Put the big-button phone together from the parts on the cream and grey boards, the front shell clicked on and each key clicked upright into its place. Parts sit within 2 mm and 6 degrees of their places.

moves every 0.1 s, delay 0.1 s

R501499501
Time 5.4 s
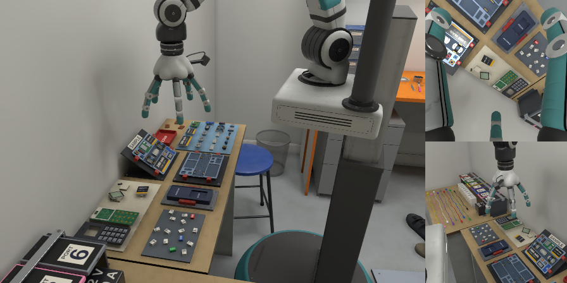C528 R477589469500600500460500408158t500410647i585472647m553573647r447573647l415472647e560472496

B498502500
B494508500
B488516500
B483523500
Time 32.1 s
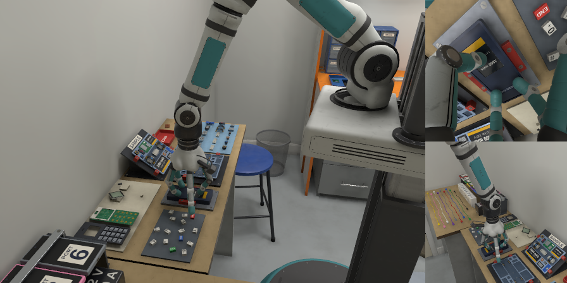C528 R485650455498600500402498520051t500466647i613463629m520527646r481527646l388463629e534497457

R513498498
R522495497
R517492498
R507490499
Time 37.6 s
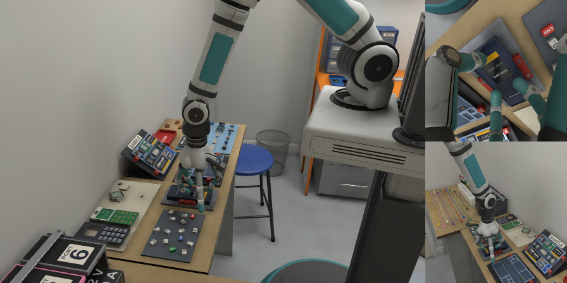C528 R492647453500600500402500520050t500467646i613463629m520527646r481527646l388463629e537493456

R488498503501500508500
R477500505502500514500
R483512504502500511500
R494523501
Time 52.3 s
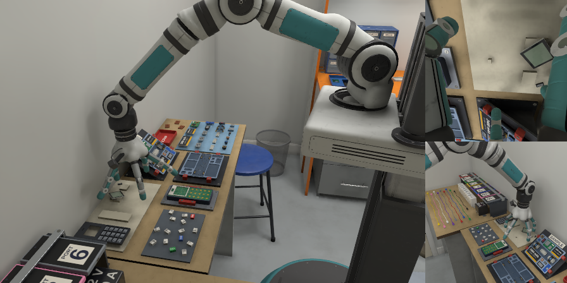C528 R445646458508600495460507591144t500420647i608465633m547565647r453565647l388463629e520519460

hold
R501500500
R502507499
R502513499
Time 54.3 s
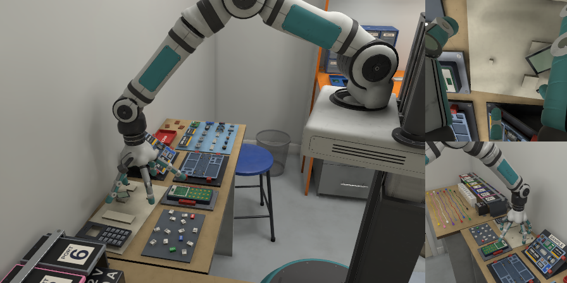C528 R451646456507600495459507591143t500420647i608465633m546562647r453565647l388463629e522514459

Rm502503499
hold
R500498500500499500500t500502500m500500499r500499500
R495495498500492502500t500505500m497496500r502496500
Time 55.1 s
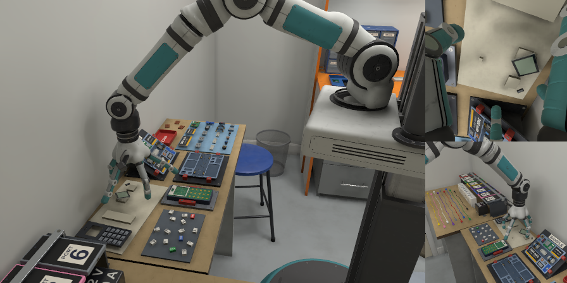C528 R446644454504600499439503579126t500430647i608465633m542558646r458558647l388463629e522515458

R497498499500495501500t500498500r502497500
Rt500499500
Rt500498500i504498496r501500500
R501500501t500504500i503499497m497496500r502497500l503501503
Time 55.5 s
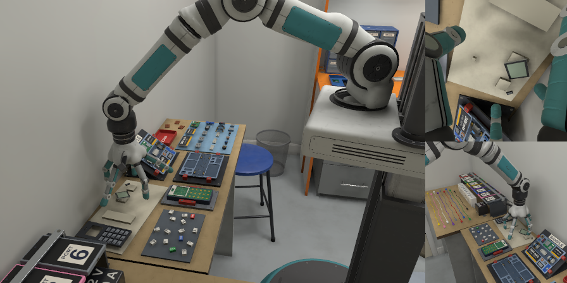C528 R444644453503600499432502574122t500430647i609465633m540555646r460555647l388463629e521517457

R501507501t500502500i504498496m500499500r500499500l499500500
R502514501i503499498m500501500r499500500
R502515501m501502500r499501500
R501511501i503499497
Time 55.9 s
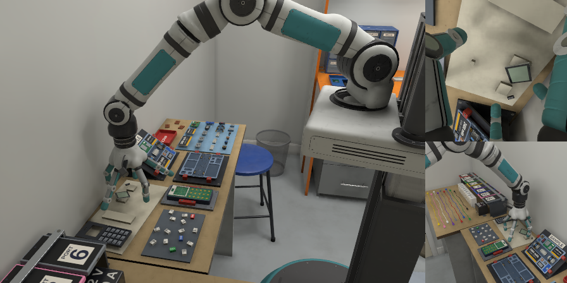C528 R444649454503600499433502574119t500432647i610464632m539554646r460554647l388463630e520519457

R501507500
R503504500
R507501499
R511499499
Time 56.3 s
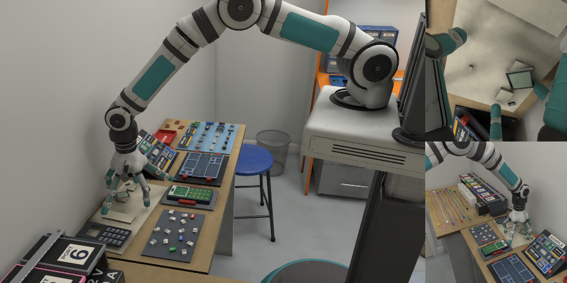C528 R445652453503600499433502574120t500432647i612463629m540555646r460555647l389464630e519521457

R513499498
R515499498
R514499498500501500500
R515499498
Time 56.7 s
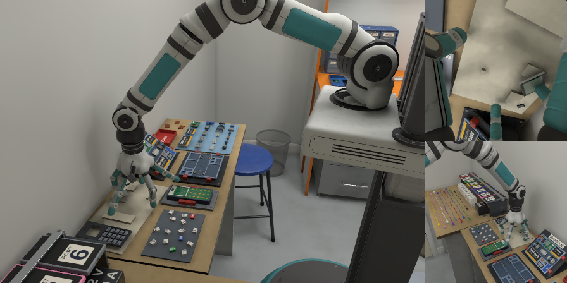C528 R450652452502600499433502574122t500432647i612463629m541558646r460555647l389464630e521517456

R515500498m498496501
R513500498
R508499499m498496501
R502497500m498495501
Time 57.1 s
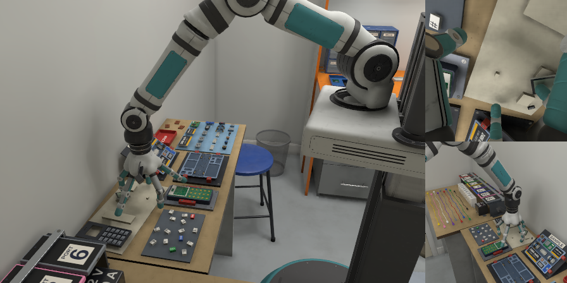C528 R454652452502600500433502575121t500432647i612463629m541557646r460555647l389464630e522514456

R500491500
R500485500m499498500
R501487500m500501500
hold
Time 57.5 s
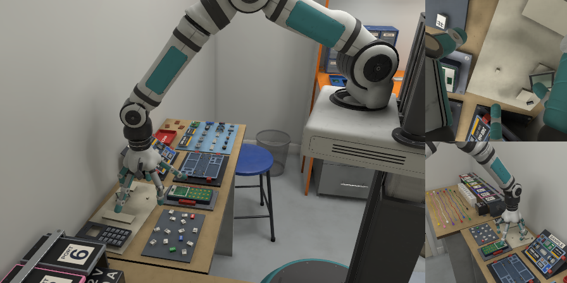C528 R454648451502600499433502574118t500432647i612463629m539553647r460555647l389464630e523512456

Rm501502500
hold
R500498501
R493493502
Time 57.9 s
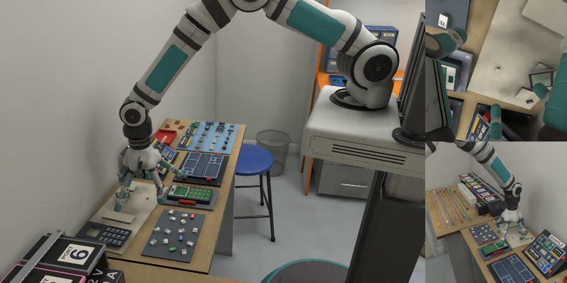C528 R454647451503600499433502574120t500432647i612463629m540555647r460555647l389464630e524511456

R484489504
R477491506
R476496506
R485499504
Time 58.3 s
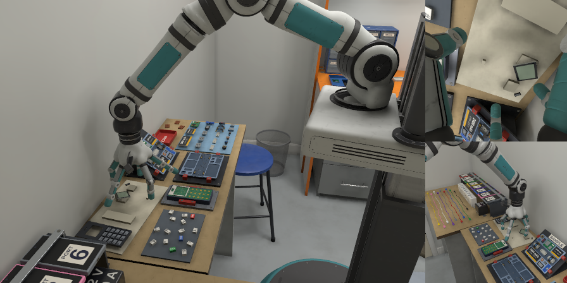C528 R446644453503600499433502574120t500432647i613463629m540555647r460555647l389464630e522514456

hold
hold
hold
R501506500
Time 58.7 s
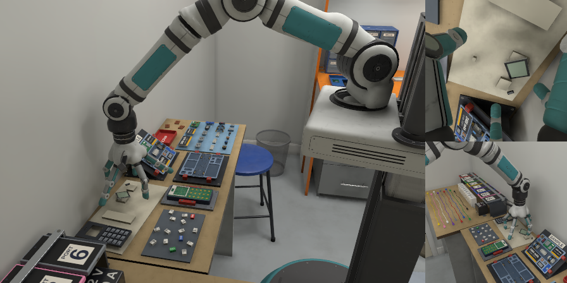C528 R444644454503600499433502574120t500432647i613463629m540555647r460555647l389464630e521516457

R501514500
R501515500
R501511500500499501500
R502507500
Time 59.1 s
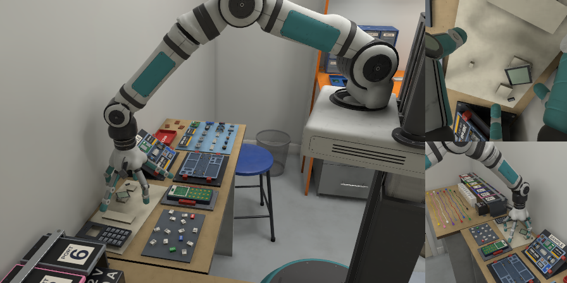C528 R444650454503600499433502574120t500432647i613463629m540555647r460555647l389464630e520520457

R503505500
R506502500
R511500499
R514498498
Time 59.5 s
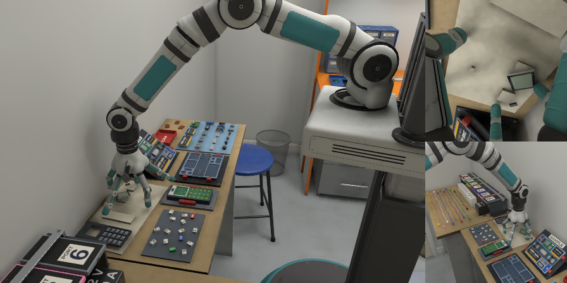C528 R445652453502600499433502574120t500432647i613463629m540555647r460555647l389464630e519521457

R515498498
R514499498
R515500498
R514499498
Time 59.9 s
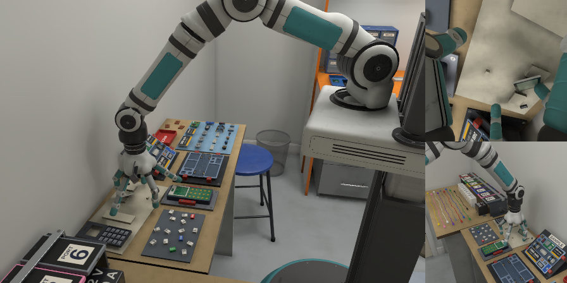C528 R452652452502600500433502574121t500432647i613463629m541556647r460555647l389464630e521516456

R513498498m499498500
R507498499
R502496500m500499500
R499490501
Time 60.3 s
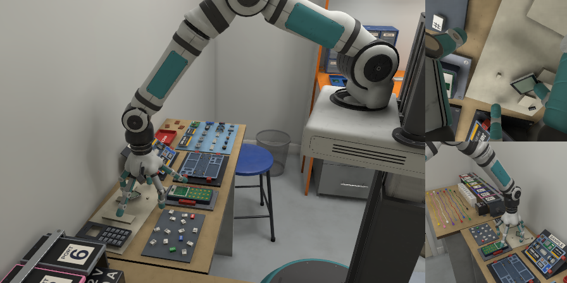C528 R455652451502600500433502574120t500432647i613463629m540555647r460555647l389464630e522514455

R500485501
R501488501
hold
hold
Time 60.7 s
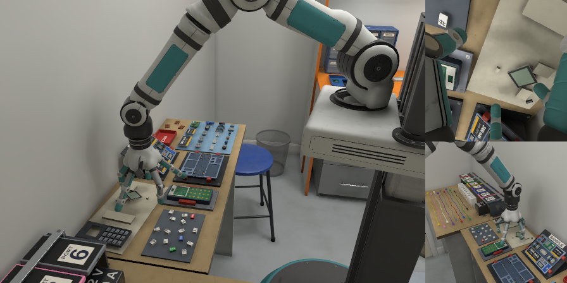C528 R454647452502600499433502574120t500432647i613463629m540555647r460555647l389464630e524511456

R501499500
R501496500t500501500m499499500r501499500
R500484501500498500500t500505500m497496500r503496500
R498474502499493501500t500508500m495494500r505494500
R496477503499477503500t500510500m494492500r506492500
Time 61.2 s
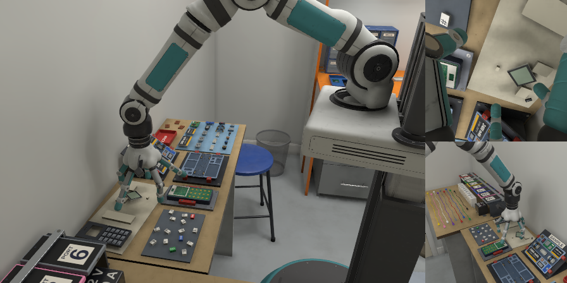C528 R454645451502600500432502573117t500434647i613463629m539554647r461554647l389464630e525510456

R495486504498462504500t500508500m493491500r507491500
R495493503498455505500t500506500m493491500r507491500
R495497503499453507500t500504500m493491500r507491500
R496499503500453507500t500506500m493491500r507490500
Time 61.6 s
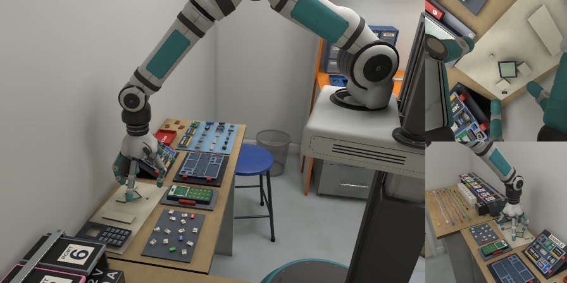C528 R451638453497600497406499533093t500444647i613463629m532544647r468544647l389464630e527505457

R497499503501454507500t500509500m493490500r507490500
R496499503502455507500t500510500m493490500r507490500
R492498504502456508500t500511500m496494500r504494500
R489500506503459508500t500511500m497495500r503495500
